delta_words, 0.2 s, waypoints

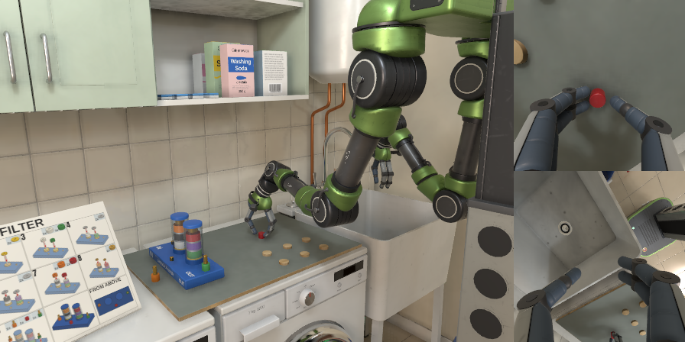R 465 356 1420, 0 100 0, 14 0 -99, 52, tips 0 -35 145, 12 34 147, -12 34 146. L 1 509 1329, 0 100 0, -93 0 38, 28, tips 0 24 145, 12 -22 147, -12 -21 146. Base. Camera 546, -1 21 98, 100 3 0

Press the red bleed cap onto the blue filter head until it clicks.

R right 0 open 1t500500500i500501500m500500500 L down 3 tipaway 0 close 7t500496500i500505500m500504500 B500500500
